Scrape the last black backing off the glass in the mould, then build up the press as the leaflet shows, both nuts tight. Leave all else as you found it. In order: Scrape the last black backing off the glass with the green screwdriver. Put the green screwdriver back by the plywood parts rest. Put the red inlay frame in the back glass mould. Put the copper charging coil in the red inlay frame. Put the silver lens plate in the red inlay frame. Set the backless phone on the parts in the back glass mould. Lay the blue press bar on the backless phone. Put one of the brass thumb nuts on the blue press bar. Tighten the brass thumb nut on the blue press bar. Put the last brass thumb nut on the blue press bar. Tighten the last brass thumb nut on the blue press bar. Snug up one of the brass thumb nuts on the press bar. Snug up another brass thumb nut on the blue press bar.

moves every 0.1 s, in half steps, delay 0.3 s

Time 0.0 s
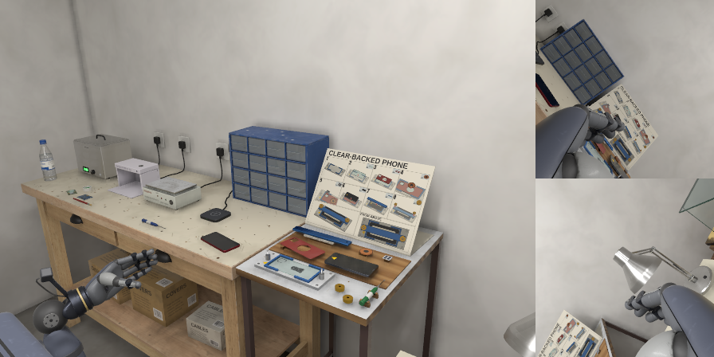C519 R550612366488495599598516512096t515488623i521606624m504606625r487607622l472604602e529689294 L419631479598483494497514401096t515512623i521394624m504394625r487393622l472396602e393719437

hold
R500498500 L500498500
R500492500e500492500 L500492500e500492500
R500484500e500484500 L500484500e500484500
R500478498e500478500 L500478500e500478498
R500472498e500472500 L500472500e500472498
R500466500e500466500 L500466500e500466498
R498458500e500458500 L498458498e500460502
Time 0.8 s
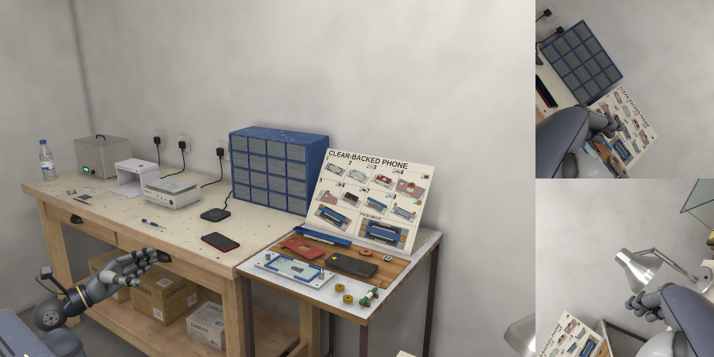C519 R550610366488495599598516512096t515488623i521606624m504606625r487607622l472604602e529686294 L419629479598483494497514401096t515512623i521394624m504394625r487393622l472396602e393716438

R498452500e502452500 L498452498e498454506
R500450500e504450500 L500450500e498452508
R500454500e502454502 L500454500e498456504
R500456500e502456502 L500456500e500458502
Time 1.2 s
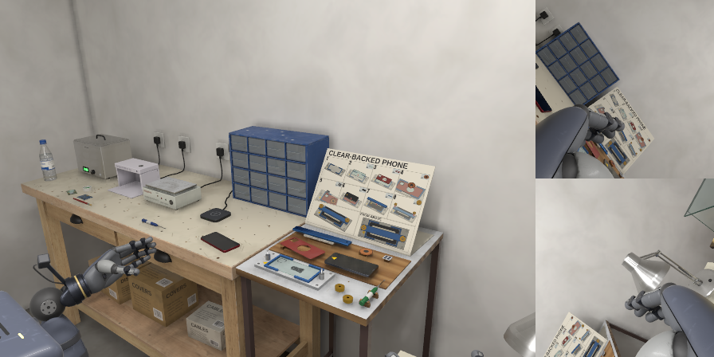C519 R550601366488495599598516512096t515488623i521606624m504606625r487607622l472604602e529677294 L419620479598483494497514401096t515512623i521394624m504394625r487393622l472396602e393707438

R500458500e500458500 L500458500e500460500
R500460500e500460498 L500460500e500460500
R500462500e498462500 L500462500e502462498
R500460500e500462500 L500462500e502460498
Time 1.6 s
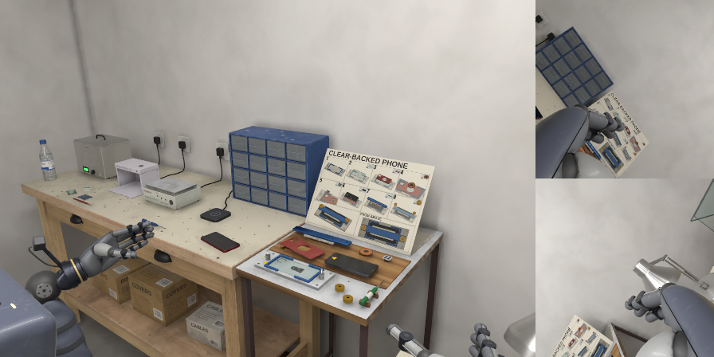C519 R550591366488495599598516512096t515488623i521606624m504606625r487607622l472604602e529667294 L419610479598483494497514401096t515512623i521394624m504394625r487393622l472396602e392697439

R500462500e498462500 L500462500e500462498
R500460500e500460500 L500460500e500460500
R500460500e500460500 L500460500e500460500
R500460500e500462500 L500460500e500460498
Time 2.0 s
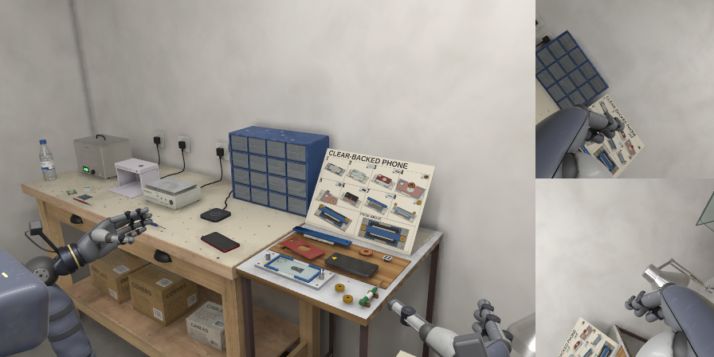C519 R550582366488495599598516512096t515488623i521606624m504606625r487607622l472604602e529658294 L419601479598483494497514401096t515512623i521394624m504394625r487393622l472396602e393688439

R500458500e500460500 L500458500e500458500
R498460498e500460500 L498460498e500460500
R500462498e500462498 L498462498e500462500
R500462500e500462500 L500462500e500462500
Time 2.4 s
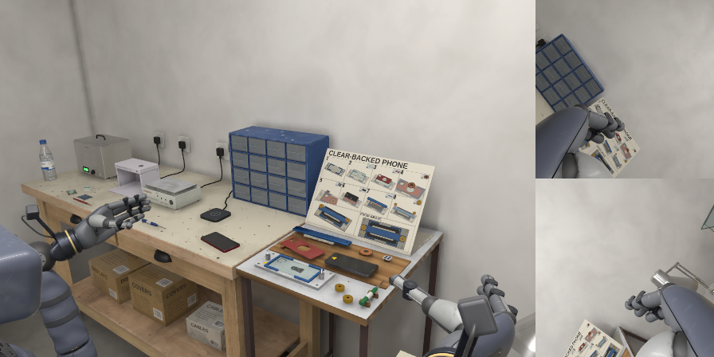C519 R550573366488495599598516512096t515488623i521606624m504606625r487607622l472604602e529649294 L419592479598483494497514401096t515512623i521394624m504394625r487393622l472396602e393679439

R500460500e500462500 L500460500e500462500
R500462500e500462500 L500462500e500462498
R500460500e500460500 L500460500e500460500
R500460500e500460500 L500460500e500460500
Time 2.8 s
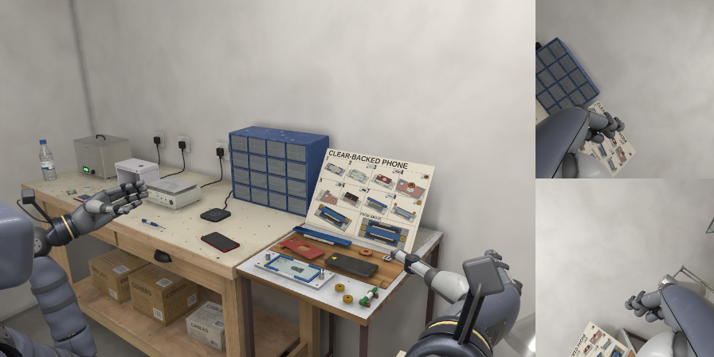C519 R550564366488495599598516512096t515488623i521606624m504606625r487607622l472604602e529640294 L419584479598483494497514401096t515512623i521394624m504394625r487393622l472396602e393671439

R500462500e500462500 L500462500e502460498
R500460500e500460500 L500460500e500460500
R498458500e500458500 L500458500e500458502
R498458500e500458500 L500458500e500458500
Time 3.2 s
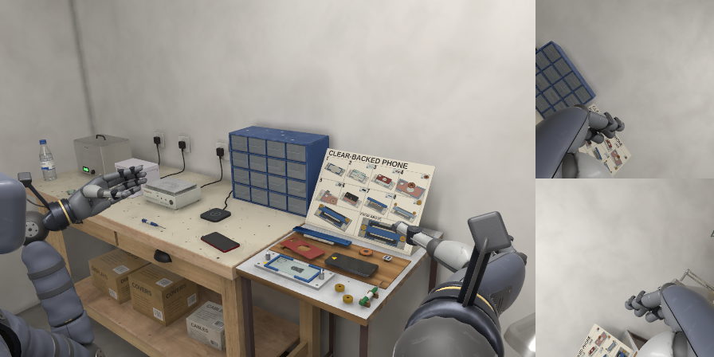C519 R550556366488495599598516512096t515488623i521606624m504606625r487607622l472604602e529632294 L419575479598483494497514401096t515512623i521394624m504394625r487393622l472396602e393662439

R500460500e500460500 L500460500e500460498
R500462500e500462500 L500462500e500462498
R500460500e500460500 L500460500e500460500
R500458500e500460500 L500458500e500460500
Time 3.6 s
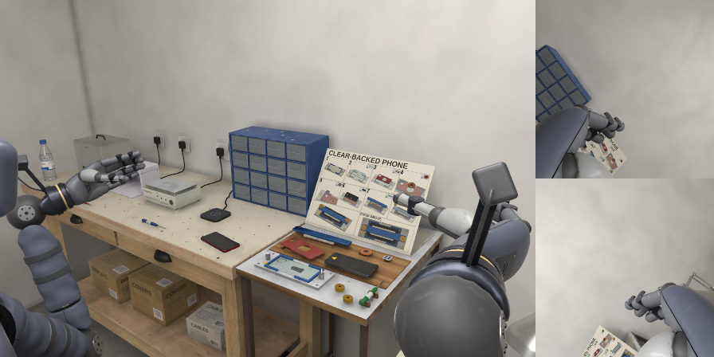C519 R550546366488495599598516512096t515488623i521606624m504606625r487607622l472604602e529622294 L419566479598483494497514401096t515512623i521394624m504394625r487393622l472396602e393653439

R500458498e500458500 L498458498e500458500
R500460498e500460500 L498460498e500460498
R500458500e500460500 L500458500e500460500
R500460500e500460500 L500460500e502460498
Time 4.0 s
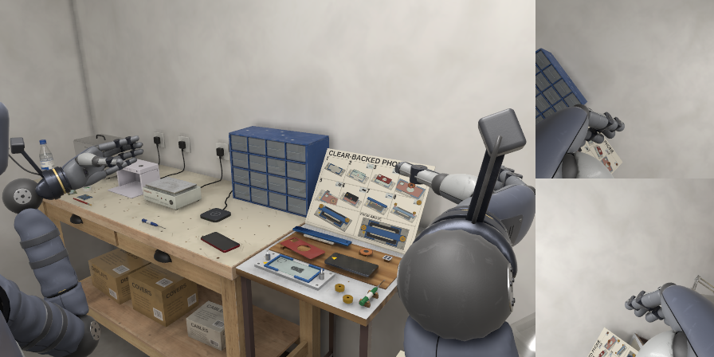C519 R550538366488495599598516512096t515488623i521606624m504606625r487607622l472604602e529613294 L419557479598483494497514401096t515512623i521394624m504394625r487393622l472396602e393644439

R500466500e498466498 L500466500e502464494
R500474500e494472498 L500474500e502470488
R500480500e496480498 L500480500e502478492
R500486500e500486500 L500486500e500486498
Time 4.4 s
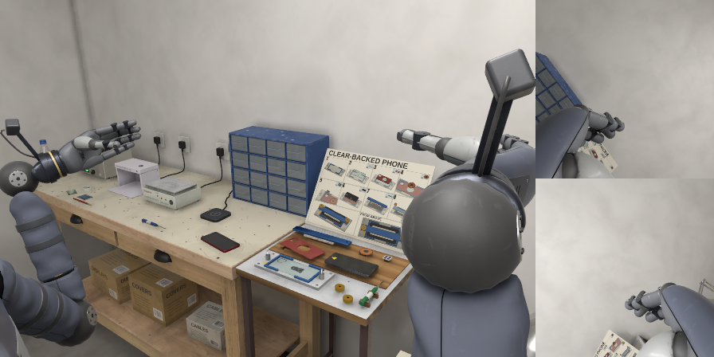C519 R550529366488495599598516512096t515488623i521606624m504606625r487607622l472604602e529605294 L419548479598483494497514401096t515512623i521394624m504394625r487393622l472396602e393635438

hold
hold
hold
hold
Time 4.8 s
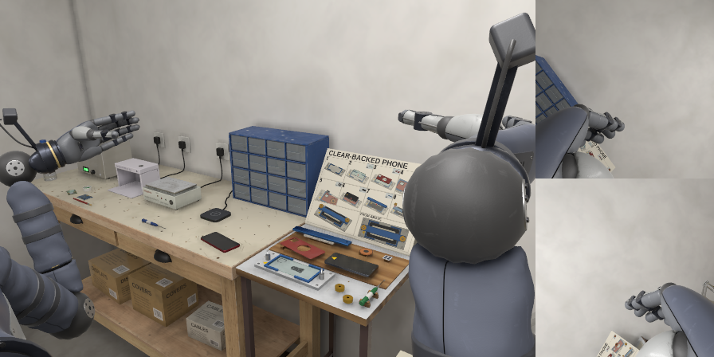C519 R550525366488495599598516512096t515488623i521606624m504606625r487607622l472604602e528602294 L419544479598483494497514401096t515512623i521394624m504394625r487393622l472396602e393632437

R498498498
hold
B500500504
B500500513
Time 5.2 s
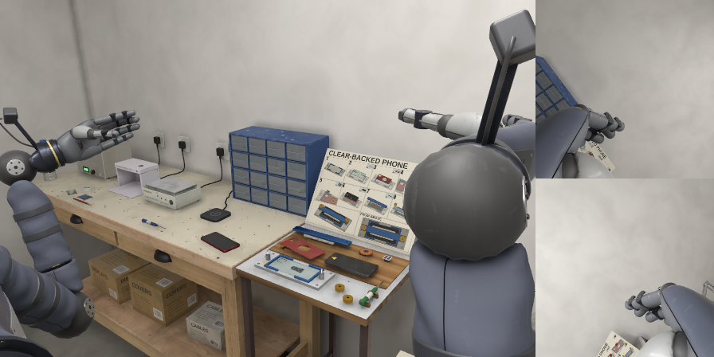C519 R550525366488495599598516512096t515488623i521606624m504606625r487607622l472604602e528602294 L419544479598483494497514401096t515512623i521394624m504394625r487393622l472396602e393632437

B500500523
R498498504 L496500502 B500500533
B501500542
L496500500 B501500550
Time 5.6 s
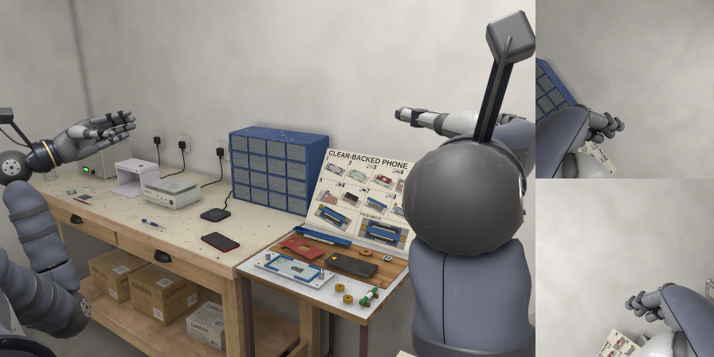C519 R549525371485495599597516516096t515488623i521606624m504606625r487607622l472604602e530602298 L414544479598483498500514401096t515512623i521394624m504394625r487393622l472396602e389632437

B500500556
R498500502 B500500563
B501500568
L496500500 B501500573
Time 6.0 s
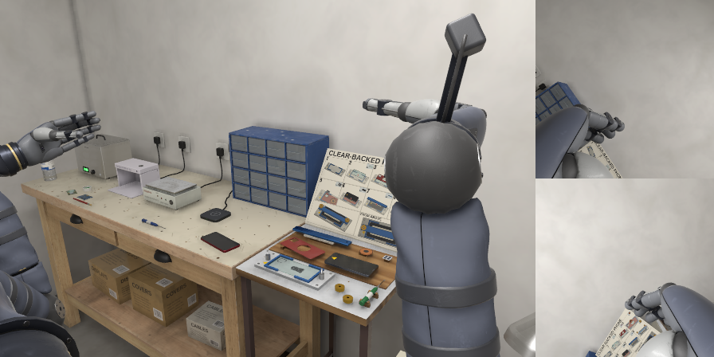C519 R541525393471495595594516530096t515488623i521606624m504606625r487607622l472604602e533602318 L392544480598483512515514402096t515512623i521394624m504394625r487393622l472396602e374632434

B501500576
B501500579
B501500579
B500500579
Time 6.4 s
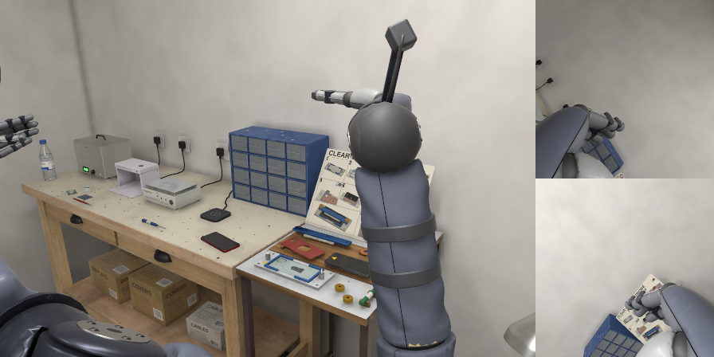C519 R524525422450495587585516550096t515488623i521606624m504606625r487607622l472604602e533602347 L359544474593483534536514408096t515512623i521394624m504394625r487393622l472396602e352632425

B500500577
B501500575
B501500571
B501500566
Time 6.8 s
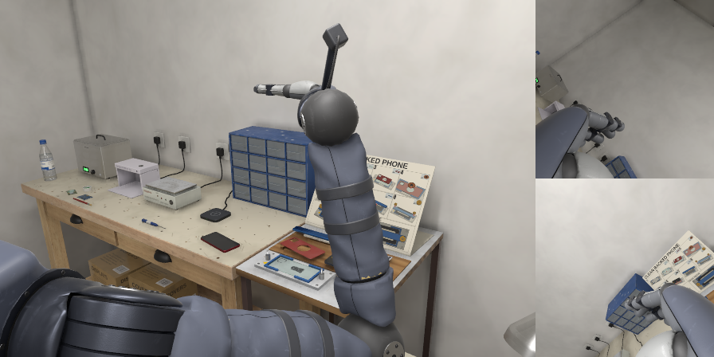C519 R499525449431495572571516569096t515488623i521606624m504606625r487607622l472604602e526602378 L327544459582483555557514419096t515512623i521394624m504394625r487393622l472396602e331632410

B500500559
B500500552
L502498498 B500500544
B501500536
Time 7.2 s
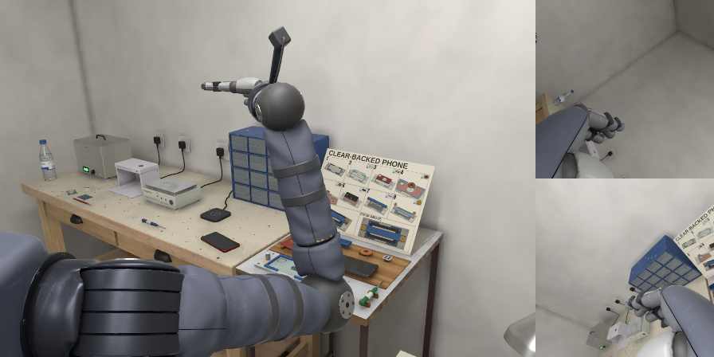C519 R473525466418495556555516582096t515488623i521606624m504606625r487607622l472604602e514602403 L302544441569483570572513432096t515512623i521394624m504394625r487393622l472396602e317632394

R504500500 B501500527
L504500504 B500500518
R506500500
B503500499
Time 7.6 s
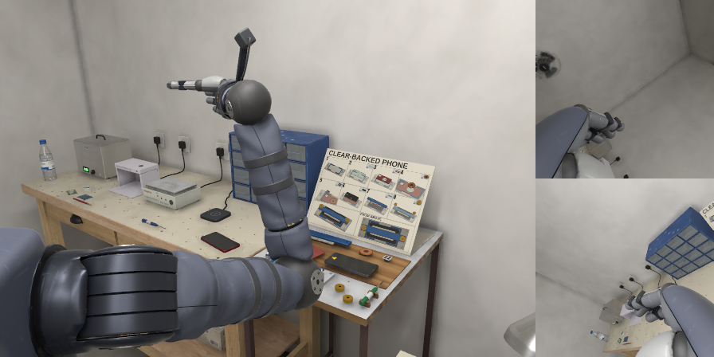C519 R458525473412495547545516588096t515488623i521606624m504606625r487607622l472604602e505602415 L290544429560483578580514441096t515512623i521394624m504394625r487393622l472396602e310632384

B509500492
R500502504 B517500486
B525500481
B532499476
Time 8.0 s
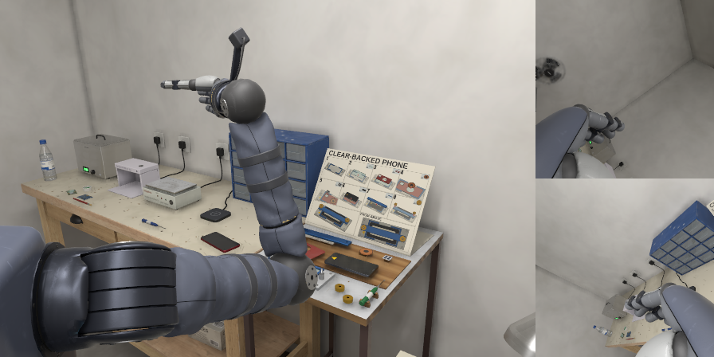C519 R457524474411495546545515588096t515488623i521606624m504606625r487607622l472604602e505602417 L290544429560482578580514442096t515512623i521394624m504394625r487393622l472396602e310632385

R500502506 L502500508 B538499470
L504498504 B544499466
R504500500 B550498462
B555498457
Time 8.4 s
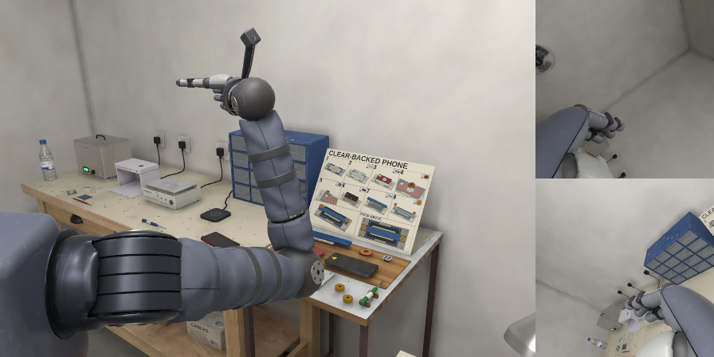C519 R466525484415495553551516584096t515488623i521606624m504606625r487607622l472604602e510602423 L296544452565483574576513436096t515512623i521394624m504394625r487393622l472396602e313632405

L502502506 B559497455
L502502506 B563497452
B567497450
R504502500 B569497449
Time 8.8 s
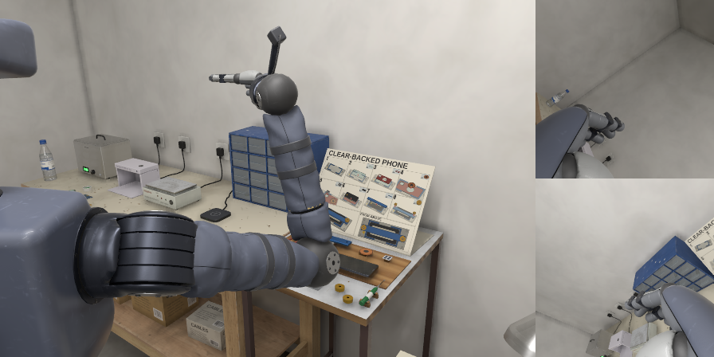C519 R484525498423495563562516577096t515488623i521606624m504606625r487607622l472604602e519602432 L311544488574483565567514427096t515512623i521394624m504394625r487393622l472396602e322632440

B570496446
B570496446
B570496448
B569496449
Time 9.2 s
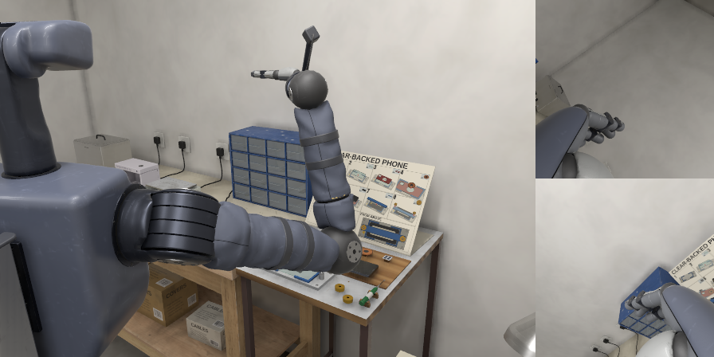C519 R508525514434495575573516566096t515488623i521606624m504606625r487607622l472604602e532602442 L336544532584483552554513417096t515512623i521394624m504394625r487393622l472396602e339632482

B567497449
B564497452
B561497454
B557497457
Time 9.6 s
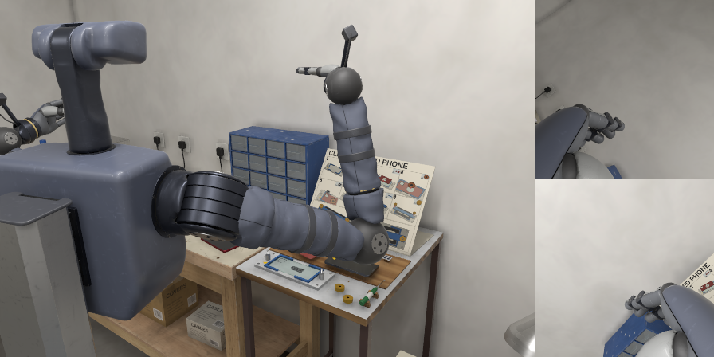C519 R535525525447495585583516553096t515488623i521606624m504606625r487607622l472604602e547602450 L369544571591483537540513409096t515512623i521394624m504394625r487393622l472396602e363632521

B552498462
B546498466
B540498470
B533498474
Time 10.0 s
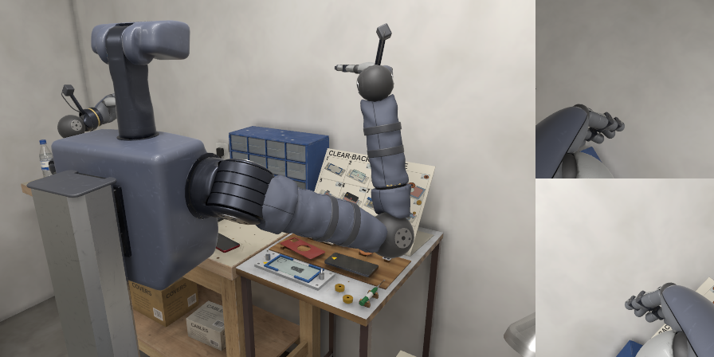C519 R559525531459495591590516541096t515488623i521606624m504606625r487607622l472604602e560602455 L400544599595483525527513405096t515512623i521394624m504394625r487393622l472396602e388632551

L496498494 B526499481
R496496496 B519499488
R494496498 L492498496 B512499492
B505499496
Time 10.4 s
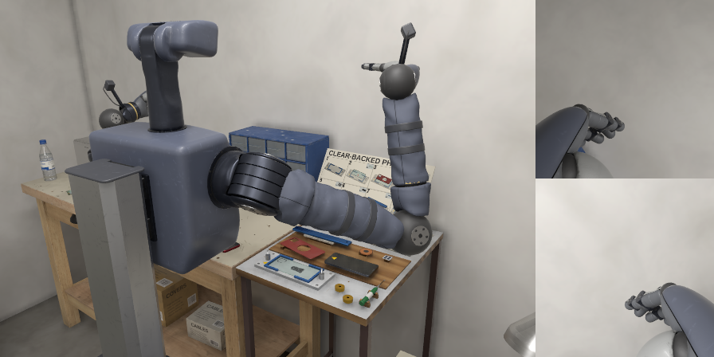C519 R574525532467495594593516534096t515488623i521606624m504606625r487607622l472604602e569602457 L422544614597483516519513403096t515512623i521394624m504394625r487393622l472396602e405632567

hold
hold
hold
hold
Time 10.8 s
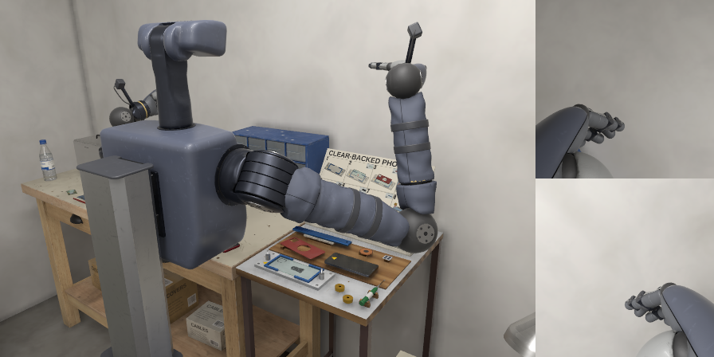C519 R576525534467495594593516533096t515488623i521606624m504606625r487607622l472604602e571602458 L424544616597483516518513403096t515512623i521394624m504394625r487393622l472396602e407632570

hold
hold
hold
hold
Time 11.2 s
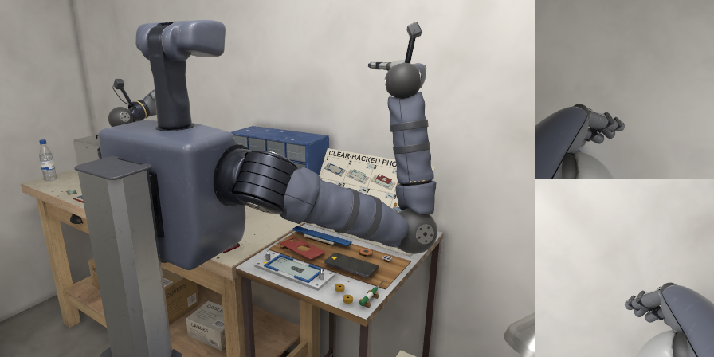C519 R576525533468495595593516533096t515488623i521606624m504606625r487607622l472604602e571602458 L424544616597483515518514403096t515512623i521394624m504394625r487393622l472396602e407632570

B500500500
Ri501500500r500492501l500499501
Ri502500500m501500500r500462496l502480507
Rm502500500r502438471l505448498
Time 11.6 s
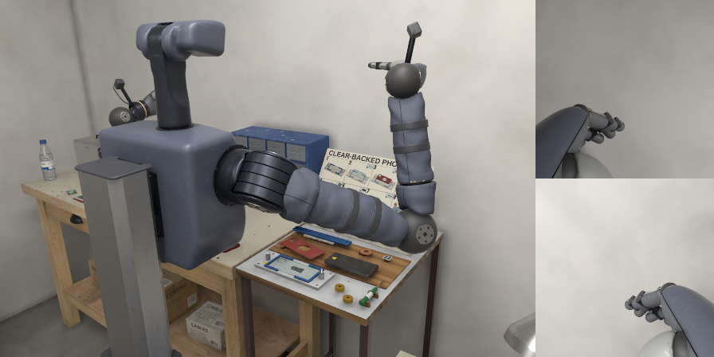C519 R576525533468495595593516533096t515488623i521606624m504606625r487607622l472604602e571602458 L424544616597483515518514403096t515512623i521394624m504394625r487393622l472396602e407632570

Ri502500500m502500500r503448450l507439471
Rr503476452l505461452
Rl502488465
Rl500501484
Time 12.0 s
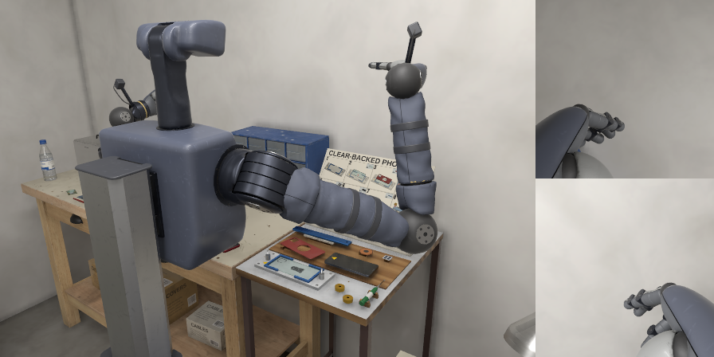C519 R576525533468495595593516533096t515488623i523605624m506606625r489544593l477550598e571602458 L424544616597483515518514402096t515512623i521394624m504394625r487393622l472396602e407632570

hold
R498500500l500501497
R492498502502496502500
R482498509502492504500e502498496
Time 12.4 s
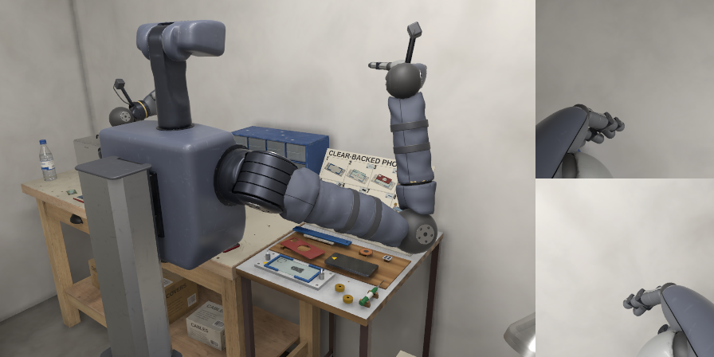C519 R576525533468495595593516533096t515488623i524605624m506606625r490540567l478539561e571602458 L424544616597483515518514403096t515512623i521394624m504394625r487393622l472396602e407632570

R471498515504486508500e504496488
R457496518506480512500e503496486
R445496520509474518500e503496484
R435498523509470524500e503494480
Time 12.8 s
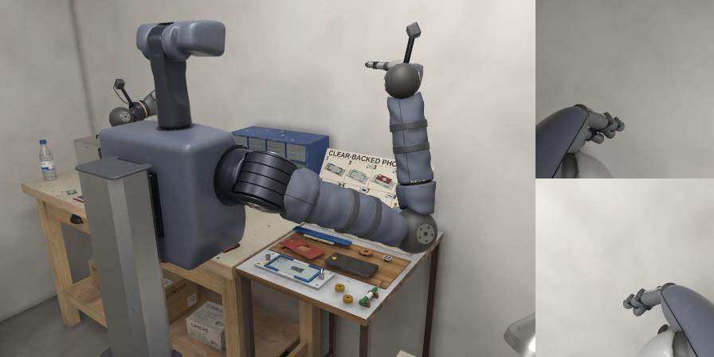C519 R572524535462492592591518538096t515488623i524605624m506606625r490540567l478539560e571601457 L424544616597483515518514403096t515512623i521394624m504394625r487393622l472396602e407632570

R425502523507464532500e503492478
R419504521504458540500e505490476
R417506517502456550500e505490472
R416508511498454560500e505488468
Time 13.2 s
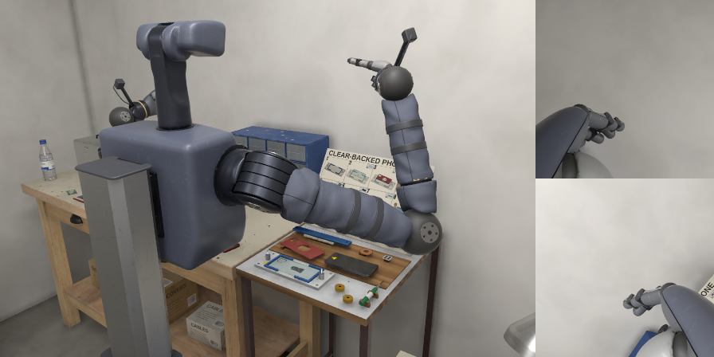C519 R557523539445478581575530559096t515488623i524605624m506606625r490540567l478539560e572600453 L424544616597483515518514403096t515512623i521394624m504394625r487393622l472396602e407632570

R420512507491452570500e505488466
R430514505485452581500e505486462
R444516504480454591500e503486462
R464520505472456599500e501486464
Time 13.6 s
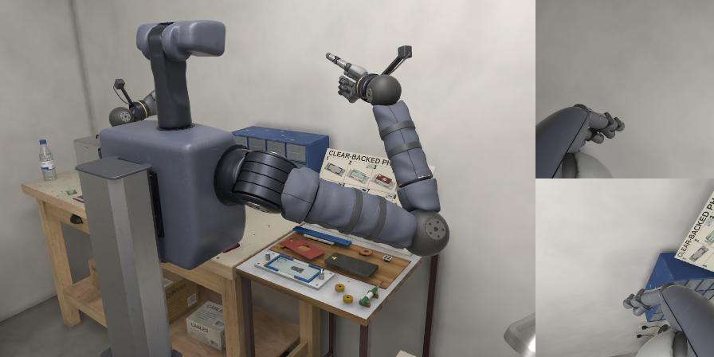C519 R539524541437452561531556577096t515488623i524605624m506606625r490540567l478539560e573598446 L424544616597483515518514403096t515512623i521394624m504394625r487393622l472396602e407632570

R482524509466460607500e500484460
R503532514460468616500e500482458
R523546521455476622500e498482460
R541562526453482624500e497484462
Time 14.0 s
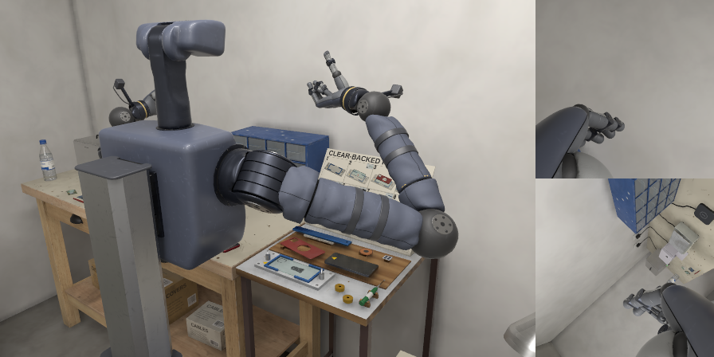C519 R531527542466425557457566562096t515488623i524605624m506606625r490540567l478539560e573594438 L424544616597483515518514402096t515512623i521394624m504394625r487393622l472396602e408632570

R555582528451490626500
R565606523449500628500
R571626515449510628500
R570644501449520624500
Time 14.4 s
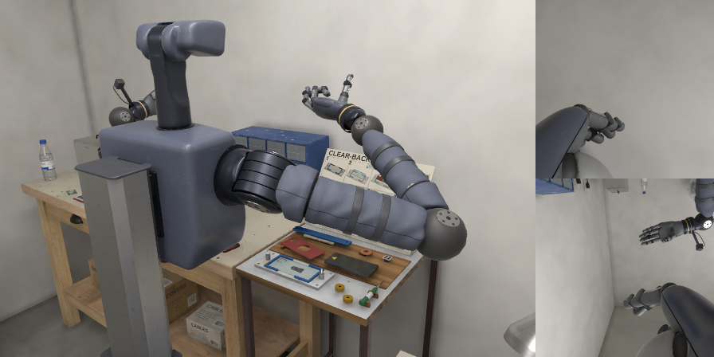C519 R542542549523446581408515536096t515488623i524605624m506606625r490540566l478539560e573590429 L424544616597483515518514403096t515512623i521394624m504394625r487393622l472396602e407632570

R565658485451528618500e493474462
R557664468452536612500e493474464
R548664448454544604500e491476466
R533662433456548594500e491478468
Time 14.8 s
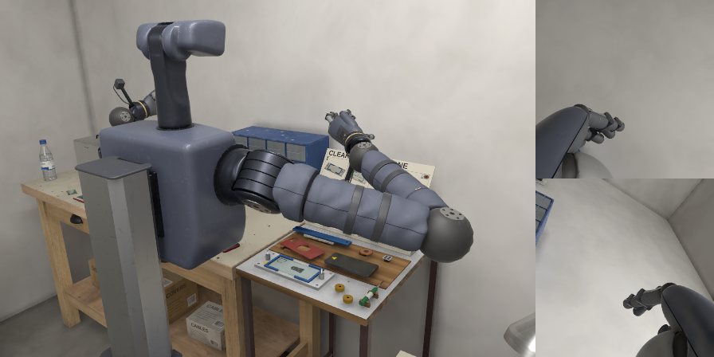C519 R558576550553520583433450555096t515488623i524605624m506606625r490540566l478539560e571585420 L424544616597483515518514403096t515512623i521394624m504394625r487393622l472396602e407632570

R521652419457550582500e491478472
R511636412459552572500e491484478
R500618408462550562500e491484478
R492598410466546551500
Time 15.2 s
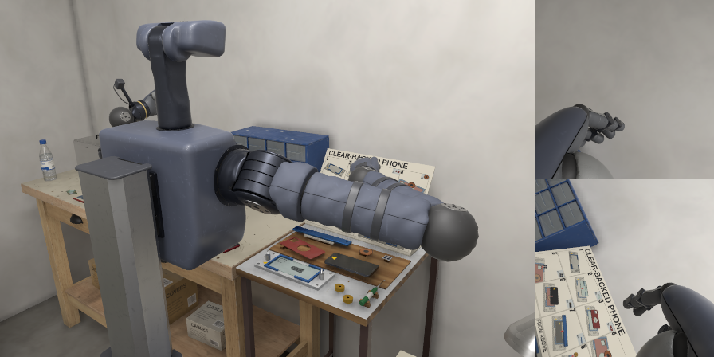C519 R566614534539579548499448586096t515488623i524605624m506606625r490540566l478539560e569581413 L424544616597483515518514402096t515512623i521394624m504394625r487393622l472396602e407632570

R489580416468542541500
R487564426473534533500
R488546440479528525500
R490532456483520517500
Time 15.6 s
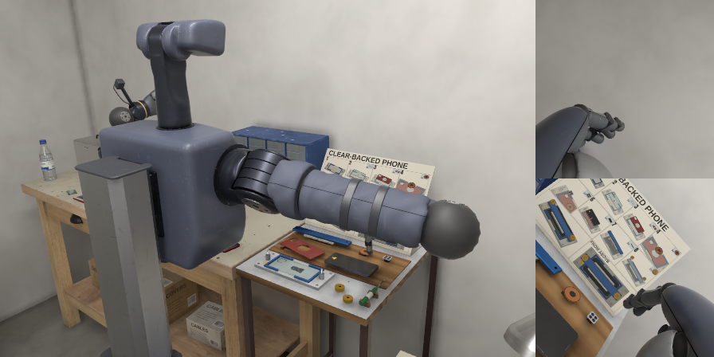C519 R564638513513598514546481587096t515488623i524605624m506606625r490540566l478539560e567578408 L424544616597483515518514403096t515512623i521394624m504394625r487393622l472396602e408632570

R493518474488512508500
R496508490
R498502498
R500500500500500500500
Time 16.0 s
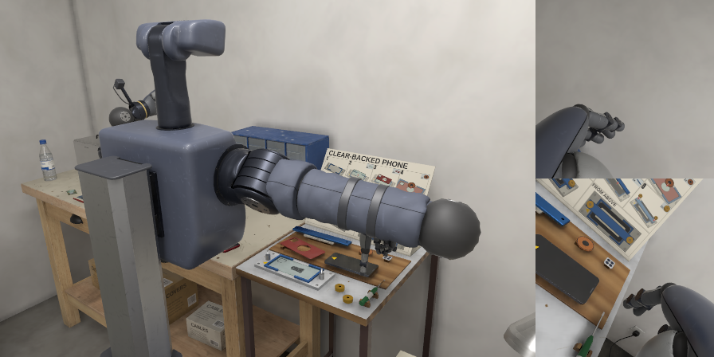C519 R561645502501600500561499579096t515488623i524605624m506606625r490540566l478539560e566576407 L424544616597483515518514403096t515512623i521394624m504394625r487393622l472396602e408632570

hold
hold
R500514502
R498536502
R496560504
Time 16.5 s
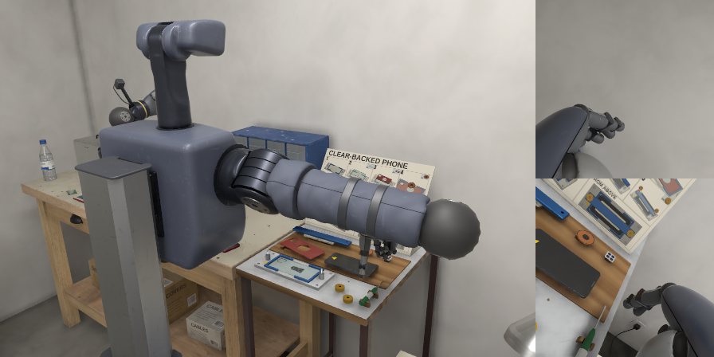C519 R561646502500600500562500579096t515488623i524605624m506606625r490540566l478539560e566577407 L424544616597483515518514403096t515512623i521394624m504394625r487393622l472396602e408632570

R494576506e509532522
R492570504500498502500
R496550504
R496528500
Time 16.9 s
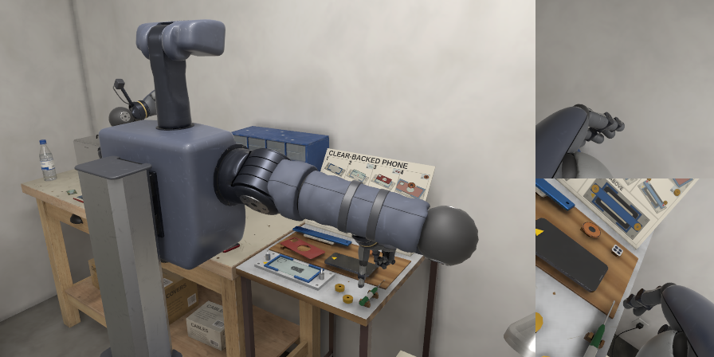C519 R560658503500600500562500579096t515488623i524605624m506606625r490540566l478539560e567582410 L424544616597483515518514403096t515512623i521394624m504394625r487393622l472396602e408632570

R498510500
hold
hold
hold
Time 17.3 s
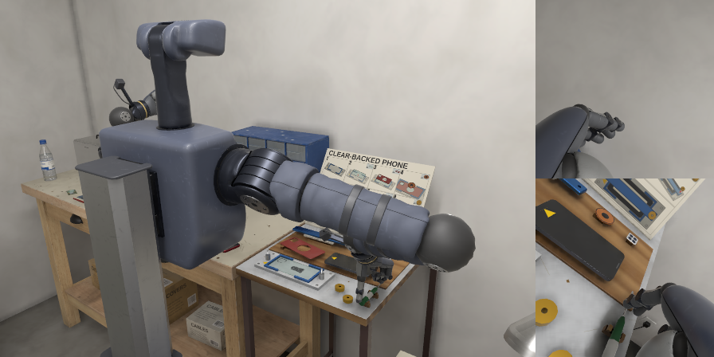C519 R559665503499600500561501579096t515488623i524605624m506606625r490540566l478539560e568586412 L424544616597483515518514403096t515512623i521394624m504394625r487393622l472396602e408632570

hold
R500510500
R500522500
R500524500
R502518500502502498500
R500510500
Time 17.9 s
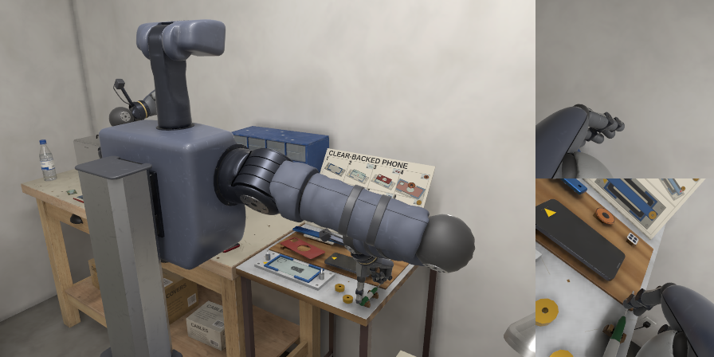C519 R559667504499600500561500579096t515488623i524605624m506606625r490540566l478539560e568587413 L424544616597483515518514403096t515512623i521394624m504394625r487393622l472396602e408632570

R500504500500500500500
hold
hold
Rt500504501i500493501m500496500
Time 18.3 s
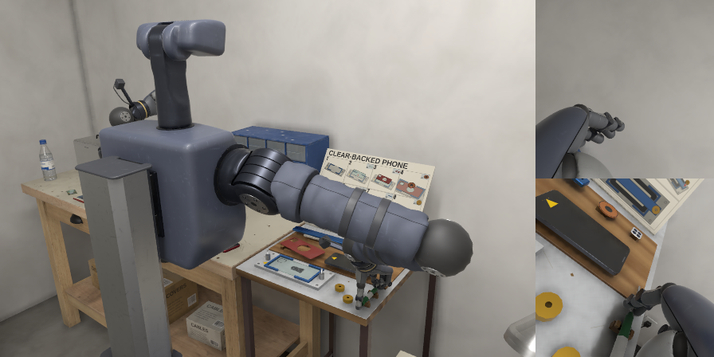C519 R560670504500600501561499579096t515488623i524605624m506606625r490540566l478539560e568588413 L425544616597483515518514402096t515512623i521394624m504394625r487393622l472396602e408632570

Rt500512501i500492501m500488500
Rt500508501i500493500
Rt500506500i500495500m500495500
Rt500506501i499497501m500499500r500500499
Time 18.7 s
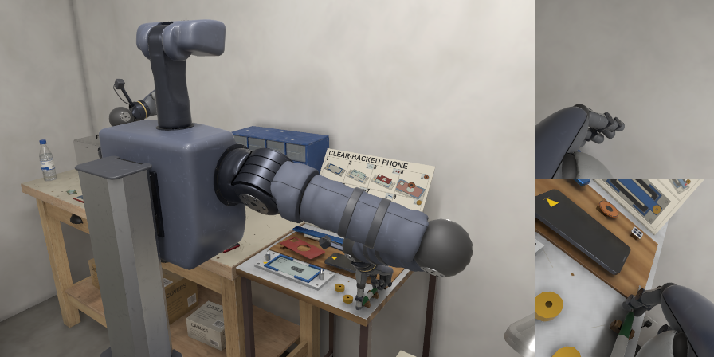C519 R560670504500600500561500579092t515493624i524599625m506601625r490540566l478539560e568588414 L424544616597483515518514403096t515512623i521394624m504394625r487393622l472396602e408632570

Rt500517502i499494501m500494500r500500497l501500498
Rt501526502i499489502m500489500
Rt501527501i499487502m500487500r500500497l501500497
Rt501526500i498487501m501485500r500500497
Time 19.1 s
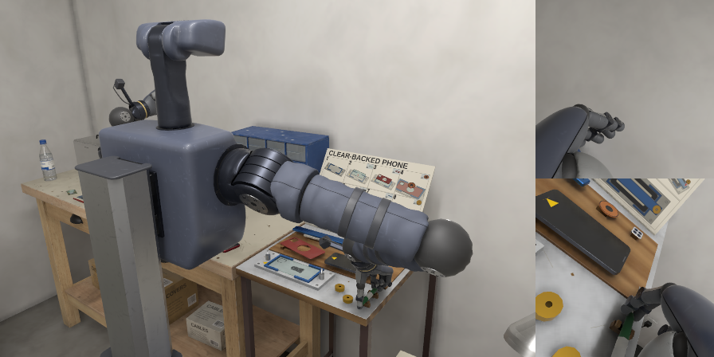C519 R560670504500600500561500579086t515497624i524597625m506598625r490540565l479539559e568588414 L424544616597483515518514403096t515512623i521394624m504394625r487393622l472396602e408632570

Rt500516498r500500497l500500498
Rt500506498i498494499m502495499r500500497l500500498
Rt500503498i498495498m502496499r500500497l500500498
Rt500503499i498494499m502494500r500500497l500501498
